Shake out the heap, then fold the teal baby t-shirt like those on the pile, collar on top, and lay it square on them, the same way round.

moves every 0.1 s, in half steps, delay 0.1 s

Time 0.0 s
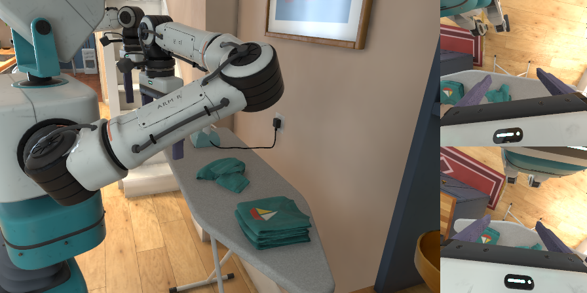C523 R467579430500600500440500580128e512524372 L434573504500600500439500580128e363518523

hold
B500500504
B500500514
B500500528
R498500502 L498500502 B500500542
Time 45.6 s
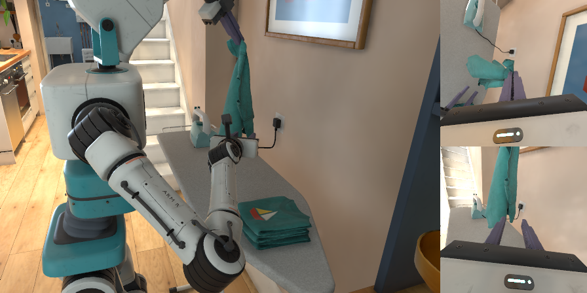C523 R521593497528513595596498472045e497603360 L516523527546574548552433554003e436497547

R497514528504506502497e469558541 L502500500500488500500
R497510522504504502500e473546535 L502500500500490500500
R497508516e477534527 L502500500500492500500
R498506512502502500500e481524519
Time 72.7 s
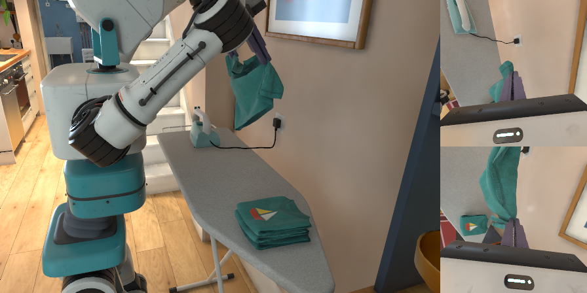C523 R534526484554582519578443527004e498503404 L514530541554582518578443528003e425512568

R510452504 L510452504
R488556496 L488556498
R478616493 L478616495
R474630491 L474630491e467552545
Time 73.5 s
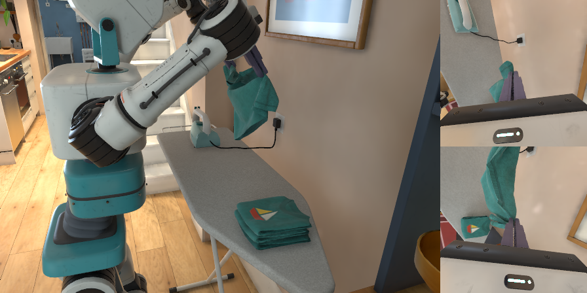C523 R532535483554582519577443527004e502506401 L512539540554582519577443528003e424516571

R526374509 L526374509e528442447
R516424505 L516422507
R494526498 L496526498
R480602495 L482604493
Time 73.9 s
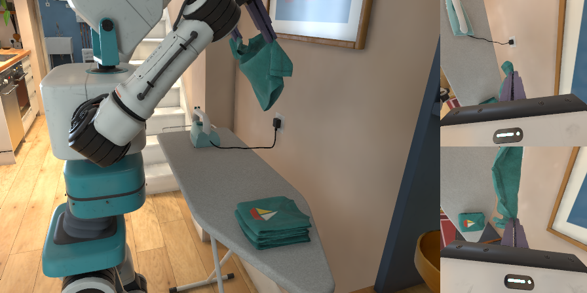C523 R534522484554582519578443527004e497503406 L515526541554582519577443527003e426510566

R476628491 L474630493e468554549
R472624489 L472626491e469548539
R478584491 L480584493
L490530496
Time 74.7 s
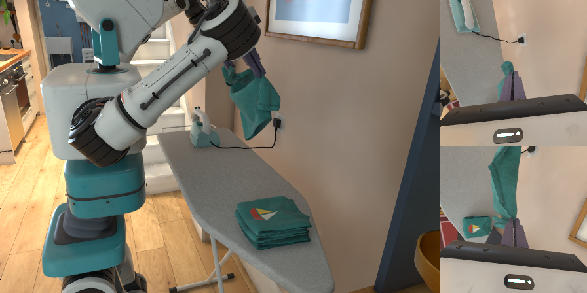C523 R529540482554582519578443527004e503508399 L509544539554582519577443527003e421518573

R502498500
hold
hold
hold
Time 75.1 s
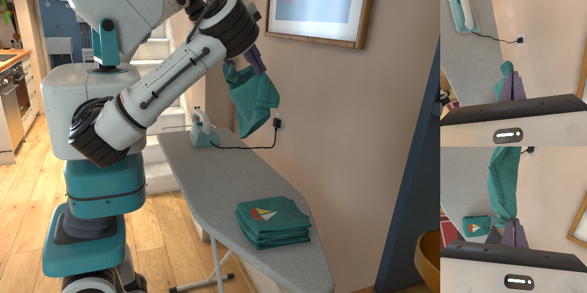C523 R529540482554582519578443527004e503508399 L509544539554582519577442527003e422518573

hold
hold
hold
hold
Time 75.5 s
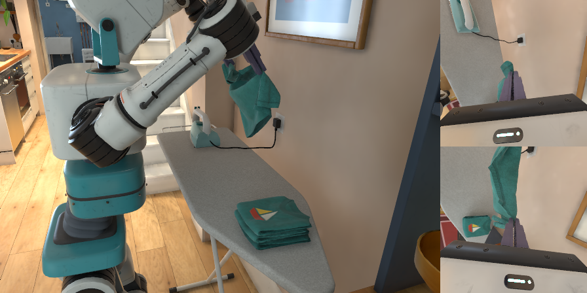C523 R529540482554582519578443527004e503508399 L509544539554582519577442527003e421518573

hold
hold
hold
hold
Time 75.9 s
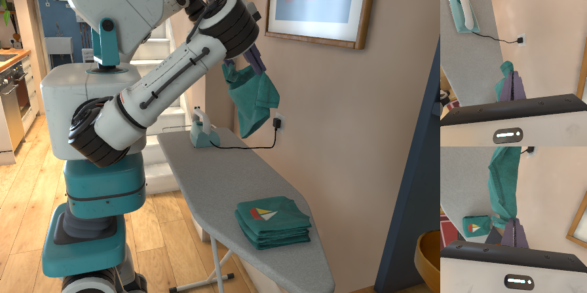C523 R529540482554582519578443527004e503508399 L509544539554582519577442527003e421518573

hold
hold
hold
hold
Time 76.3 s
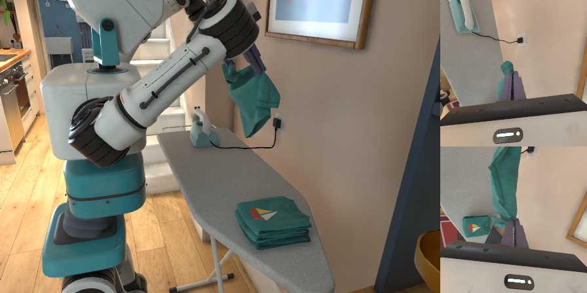C523 R529540482554582519578443527004e503508399 L509544539554582519577442527003e421518573

hold
hold
hold
hold
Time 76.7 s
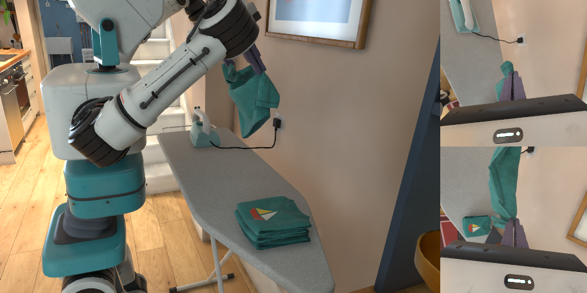C523 R529540482554582519578443527004e503508399 L509544539554582519577442527003e421518573

hold
hold
hold
hold
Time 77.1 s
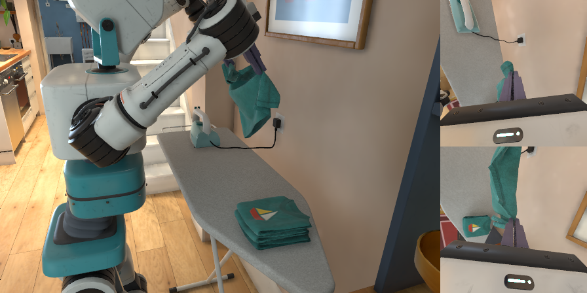C523 R529540482554582519578443527004e503508399 L509544539554582519577442527003e421518573

R502506502 L502504502
R506512504502500500500 L506512504
R512522506504500502500 L512524508500500502500
R516532507504498504500 L516532509
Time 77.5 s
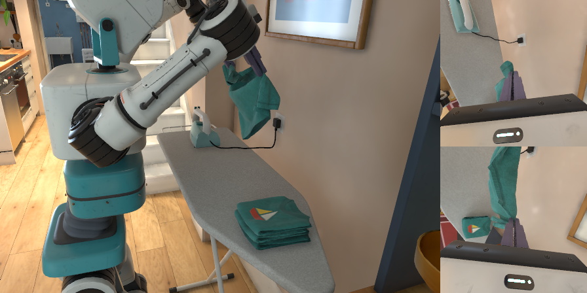C523 R530542483553582520578443526004e504509398 L511546540554582519577443527003e422519574

R520540509506496504500 L520540511
R522548513508496506500 L522548513498500502500e504514506
R526556513510498506500 L524556513498502504500
R528560513510498506500 L526558513
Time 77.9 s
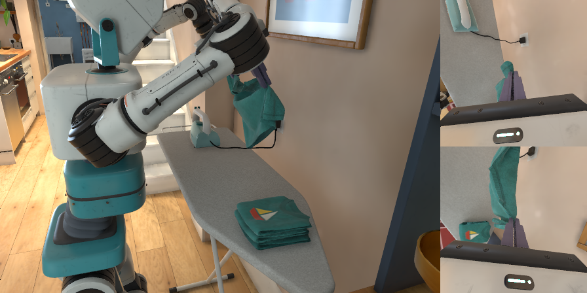C523 R536553485550583526579444524004e509516396 L516557543552583518579445528003e424522575

R527562515510496508500e523536481 L528562513500500502500
R527564515510496508500 L527564515500500504500
R526566513510496506500 L526564513498500504500
R524566511510496508500 L524564513498500504500
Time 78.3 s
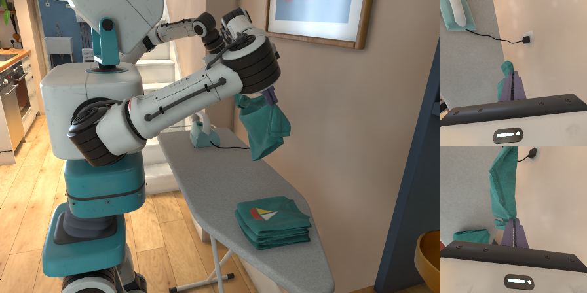C523 R542567489545583534582447523004e514525392 L522571546550585518580447528003e427527577

R522564509510496508500 L520560511
R518562509510496506500 L516556509500500502500
R512556508510496506500 L512552508498500504500e508512502
R506552504508496506500 L508546504498500504500
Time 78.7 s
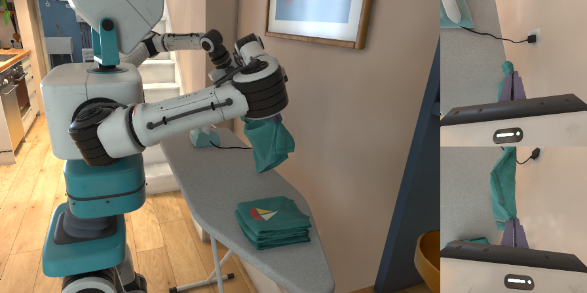C523 R546581491539582541584450521004e518535388 L526584548548586517581449528003e430531577

R500548500506496506500 L500540500498500504500
R492546498506496506500 L492540498498502504500
R484548497506498506500 L484540497498500506500
R480550495506498506500 L478540495498500506500
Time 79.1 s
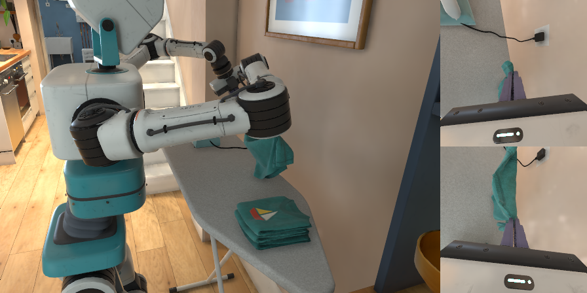C523 R544592490535582546585452521004e519542384 L524593548545588516583452529003e431534578

R472550493506496508500 L472540493498500508500
R466550491504496510500e501524478 L466540491496500508500
R462552489504498510500e499520480 L460540489496500508500
R458552487504498508500 L456540487496500510500
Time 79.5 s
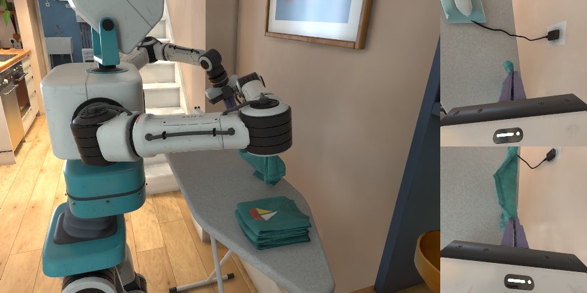C523 R537603489528582550588457521004e520548380 L517602546540590514585457530003e428537580

R454552488502496510500 L454540488498500510500e486508506
R452550488502496510500 L452538488498500510500e484506507
R448550488504496510500 L449538486496500510500e484510507
R446550486504496510500 L447538486496500510500e480514509
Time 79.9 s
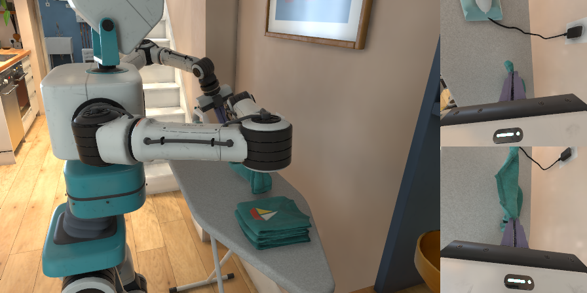C523 R525616486520582554590463522004e519554375 L505612543533594512588465531003e425540581

R447548486502498510500 L447534486496500510500e480514509
R448546488502498510500 L447534486496500510500e482510507
R450542488500496508500 L447532486496500510500
R451540486500496508500 L450530488496500508500
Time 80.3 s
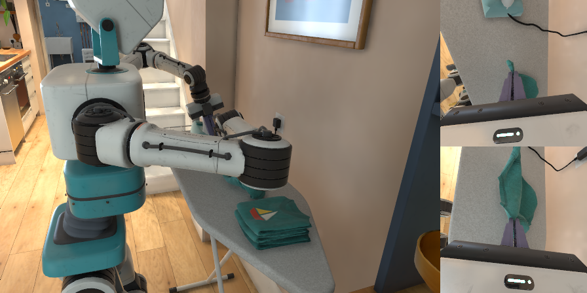C523 R515625483515582555592468523004e519561373 L495618540528596510590471532003e421543583

R452538488502498508500 L452528488498500508500
R454536490502498508500 L456526487498500508500
R460530489500498508500 L462522489498500508500
R466526491500498506500 L464520491498500506500
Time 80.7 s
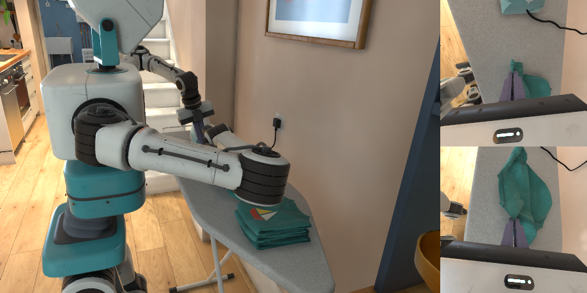C523 R505632480509582556593473524004e517567371 L485624537522597508592476532003e417545584

R472522493500498504500 L470516493498500506500
R476518493500498504500 L476512493498500504500
R482512495 L482508495
R490506496500500502500 L490506496498500502500
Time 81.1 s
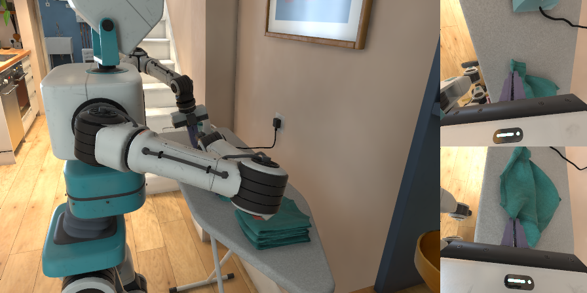C523 R499636479507582557594475525004e517570370 L479627536520598507592479532003e415547585

R494504498 L496502500
hold
L500500500
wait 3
R500502500502500500536
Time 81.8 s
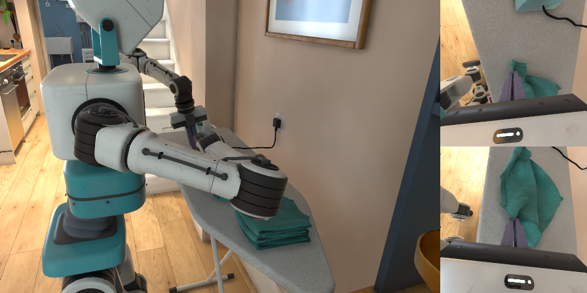C523 R499637479506582557594476525004e517570370 L479627536519598507592480532003e414548585

R500504500
R500504500500500500500
hold
hold
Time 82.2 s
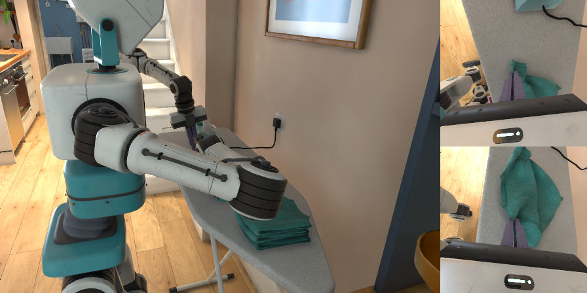C523 R499637479506582557594475525012e516571369 L479627536519598507592480532003e414548585

hold
R500500500
hold
R500498500496500500500
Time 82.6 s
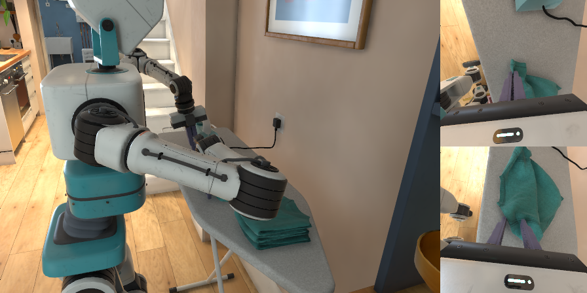C523 R499637479506582557594475525040e516571369 L479627536519598507592480532003e414548585

R498496500494498500500
R498492502488496500500e513472528
R496492502484496501500
R496488504480494501500
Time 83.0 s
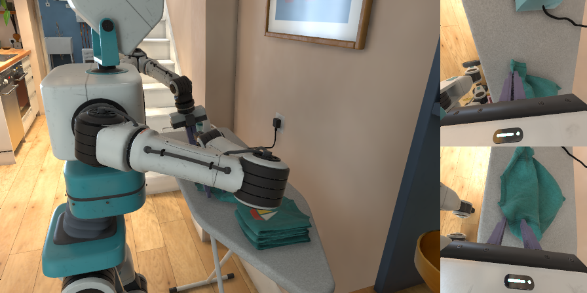C523 R498636479504587548593479530040e519566375 L479627536519598507592480532003e414548585

R494486502476492501500
R494484502472492501500
R494484504470492499500
R494482504470492499500
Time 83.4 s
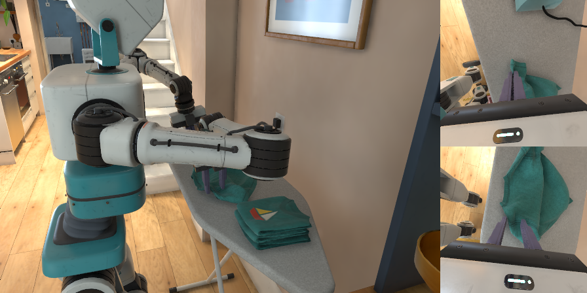C523 R497633480502595532591485538040e521559389 L479627536519598507592480532003e414548585

R492482502472492501500
R492484502474492501500
R494486502476494501500
R496486504478494501500
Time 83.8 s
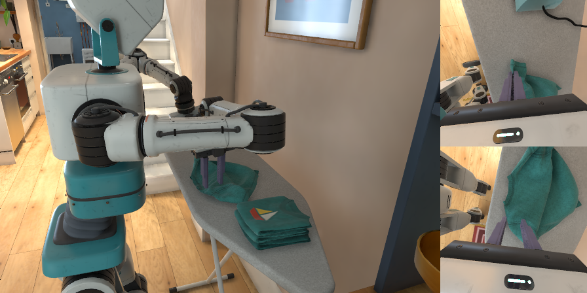C523 R495629480500599512589494546040e521553402 L479627536519598507592480532003e414548585

R496488502482494501500
R496492502486496498500
R498496500492498498500
R500498500
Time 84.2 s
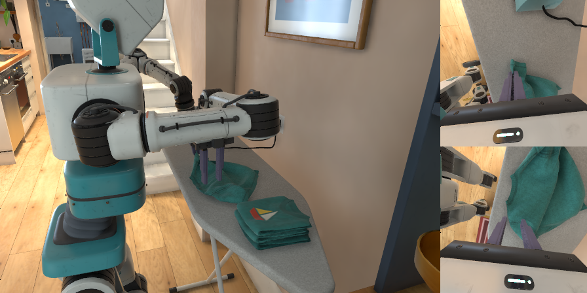C523 R495627481500600501587499549040e519551410 L479627536519598507592480532003e414548585

hold
R500500500500500500500
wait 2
R502500498500496500500
R504502496500492500500
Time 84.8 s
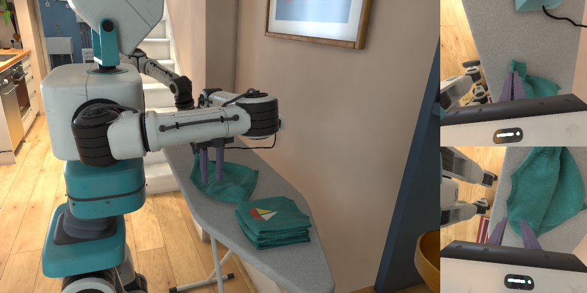C523 R495627481500600501587499550040e519551410 L479627536519598507592480532003e414548585

R506502494500486500500
R508502492500480500500
R510502490500476500500
R512504486500472500500
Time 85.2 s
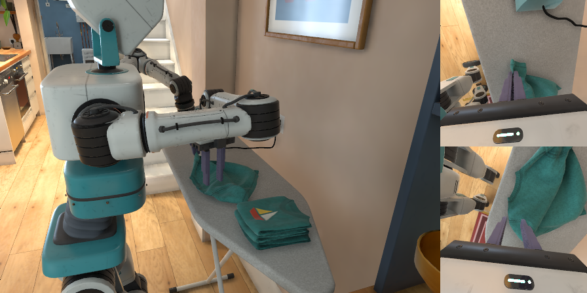C523 R497627479500600501579499562040e520551408 L479627536519598507592480532003e414548585

R514504486498468500500
R514504486498468500500
R514506486500468500500
R514506486500468500500
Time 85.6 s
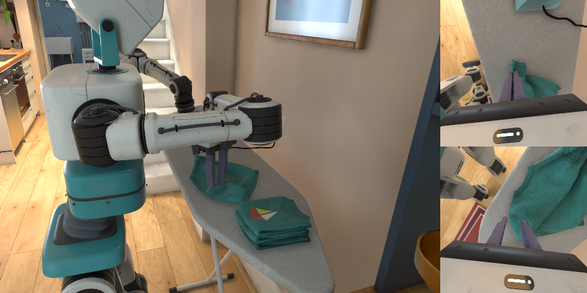C523 R499629476500600500561500579040e520552404 L479627536519598507592480532003e414548585

R514506486500468500500
R512506488500472500500
R510506490500476500500
R508508492498480500500
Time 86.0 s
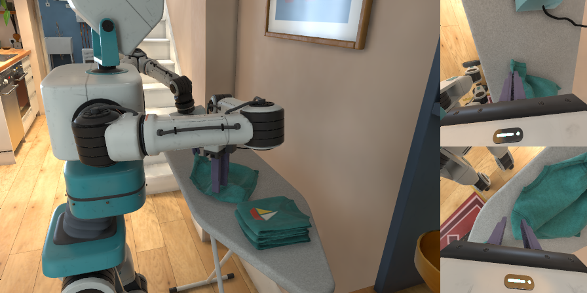C523 R502630473500600500541500591040e521553401 L479627536519598507592480532003e414548585

R506510494498486500500
R504514496500488500500
R502518496500490500500
R502520496500490500500
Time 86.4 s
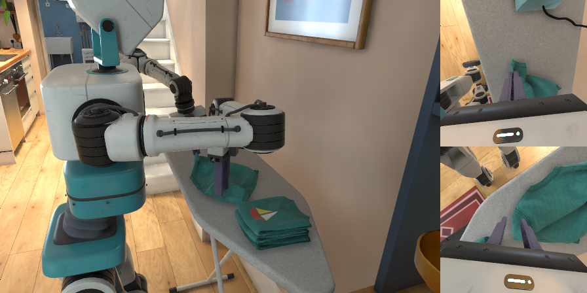C523 R503633472500600499533501594040e521555400 L479627536519598507592480532003e414548585

R504520498500492500500e500502500
R504520498500494500500
R502514498500494500500
R500510500
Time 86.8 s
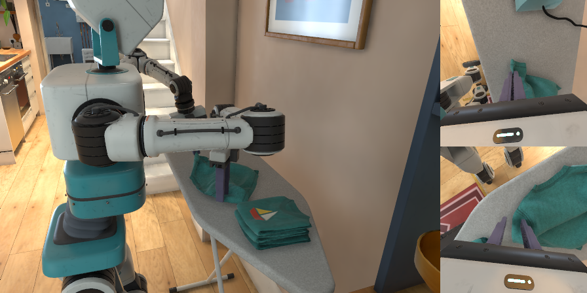C523 R504637471500600499527501596040e521556400 L479627536519598507592480532003e414548585

R500506500
hold
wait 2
R500504500
R502508500
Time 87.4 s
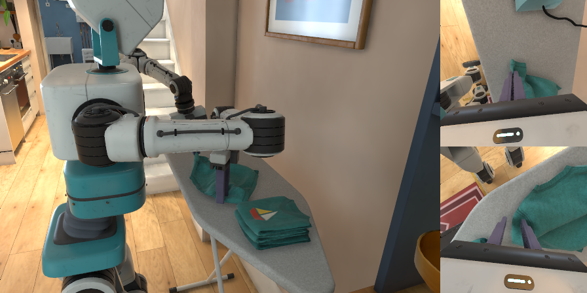C523 R504638471500600499527501596040e521556400 L479627536519598507592480532003e414548585

R502510500502500500500
R500510500
R500510498
R500508500
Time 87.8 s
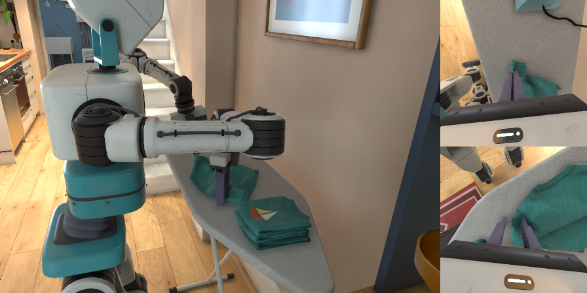C523 R504640471500600501527499596040e521557399 L479627536519598507592480532003e414548585

R500508498
R500500500
hold
hold
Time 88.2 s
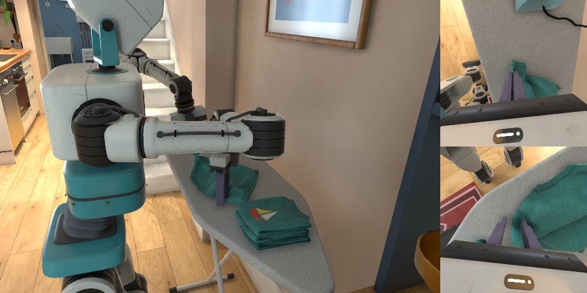C523 R504640471500600501527499596040e521557399 L479627536519598507592480532003e414548585

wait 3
R500502498
R500504498
hold
R500506500
hold
R500506498
hold
hold
R500506498498500500495
R500508498
hold
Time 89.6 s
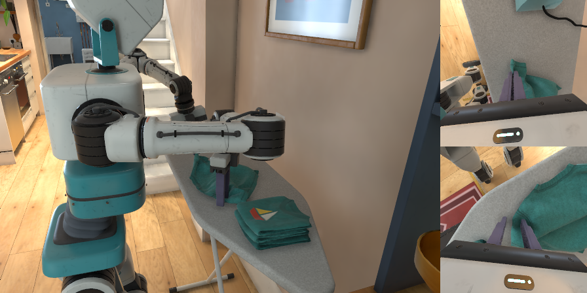C523 R504640471500600501527499596040e521558399 L479627536519598507592479532003e414548585

R500506498
hold
hold
R500508496498500500495
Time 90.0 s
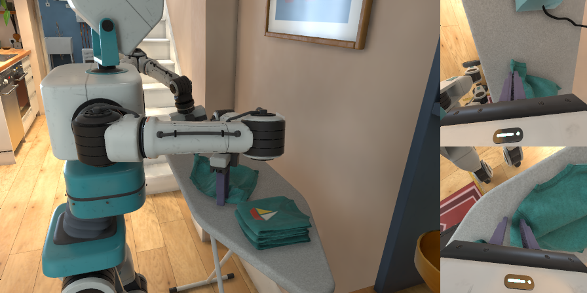C523 R504640471500600501527499596030e521558399 L479627536519598507592480532003e414548585

hold
R498506496496500502495
hold
R500508496498500500494
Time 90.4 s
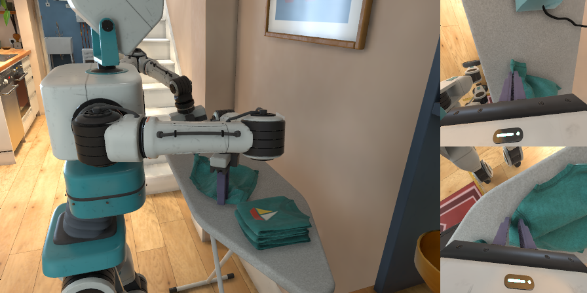C523 R504640472500600501527499596026e521558399 L479627536519598507592480532003e414548585

hold
R498508496498500500494
hold
hold
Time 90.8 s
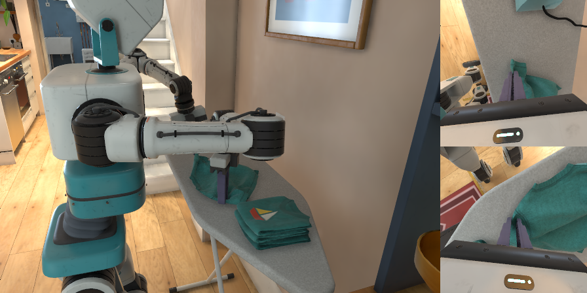C523 R504640472501600501527498596014e521558399 L479627536519598507592479532003e414548585

hold
R498506496496500502496
hold
R498508494498500502497
hold
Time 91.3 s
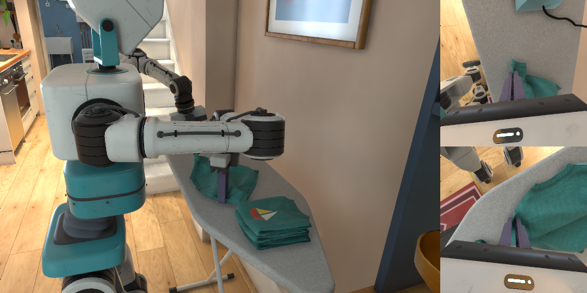C523 R504640472500600501527499596006e521558399 L479627536519598507592480532003e414548585

R498506496498500500504
hold
R500508496
hold
hold
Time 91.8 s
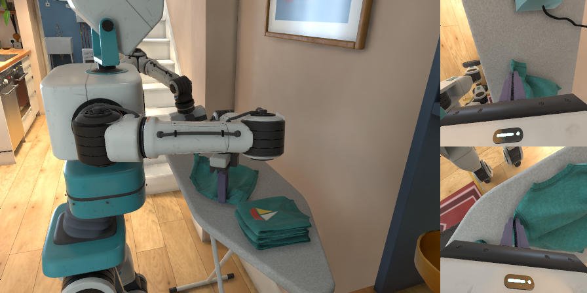C523 R504640472501600501527499596006e521558399 L479627536519598507592479532003e414548585

hold
R500506498498500502497
hold
hold
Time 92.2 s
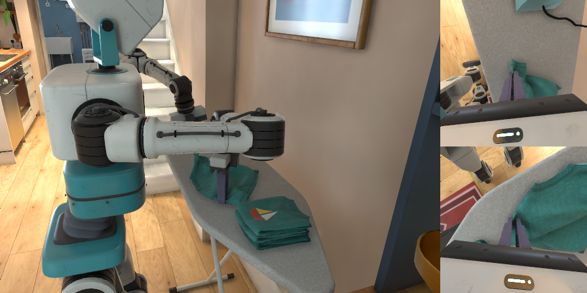C523 R504640471500600501527500596010e521558399 L479627536519598507592480532003e414548585

hold
hold
hold
R500508498498500500495
hold
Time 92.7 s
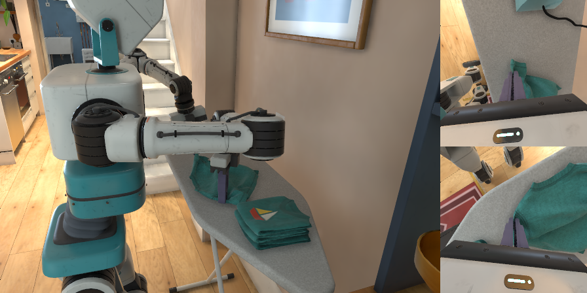C523 R504640471500600501527499596002e521558399 L479627536519598507592479532003e414548585

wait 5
R500506496
hold
hold
R500502498500502500500 L502496500
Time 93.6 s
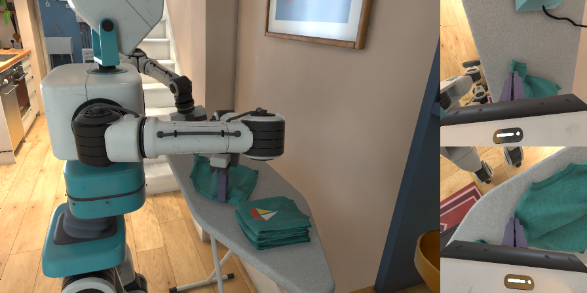C523 R504640471500600500527500596002e521558399 L479627536519598507592480532003e414548585

R502498498500504500500 L504494500
R504488498500508498500 L504490500
R506478500500512498500 L506484502
R506470500500516498500 L508478502
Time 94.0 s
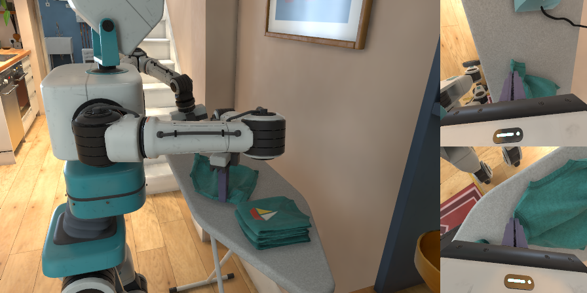C523 R505638471501600501533499594002e521556399 L480625536519598507592480532003e415547585

R508464500502520496500 L510474500
R510458502502522496500 L512472502500500498500
R512456502502524496500 L514470502
R512454502502524496500 L514466502502500498500
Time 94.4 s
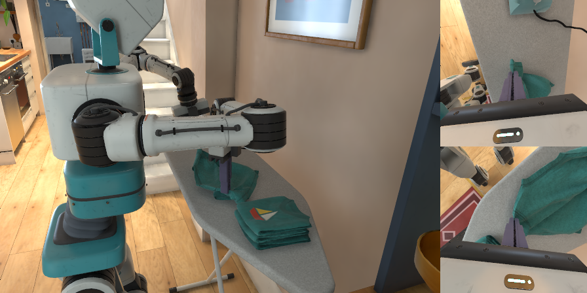C523 R507629471504600502548497588002e521552398 L482618536520598506592479532003e415545584

R512450502504524496500 L514464502
R514448500504526494500 L514462502
R514446502502526494500 L514462502
R514448502502522496500 L516462503500500498500
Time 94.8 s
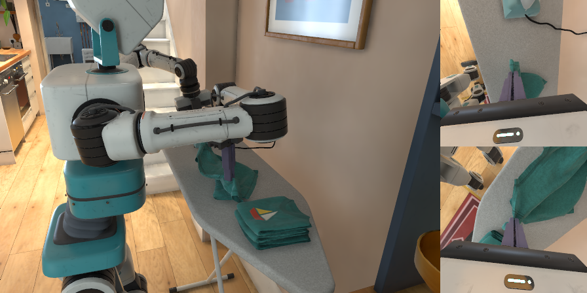C523 R510616472509600503565492575002e520545396 L486609536521597507592477532003e417542583

R512450502504520496500 L516462503
R514450502504520494500 L516462501500500498500e506478494
R514452502504516494500 L514462502502500498500
R512454502502514496500 L514462504
